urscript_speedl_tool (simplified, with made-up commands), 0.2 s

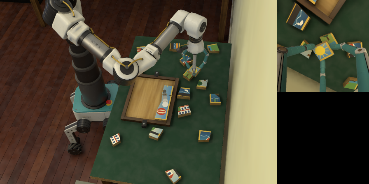R 147 1288 1131, 0 100 0, 15 0 99, 49, tips 0 -31 200, 25 15 200, -28 16 200. Base. Camera 1354, -8 78 62, 99 10 0

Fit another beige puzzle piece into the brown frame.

speedl(in_tool([0.140, -0.091, -0.004, 0.03, 0.02, 1.40]), a=5)
rq_move(206)
set_thumb([0.000, 0.000, 0.000])
set_index([0.000, 0.000, 0.000])
set_middle([0.000, 0.000, 0.000])
set_base([0.000, 0.000, 0.00])
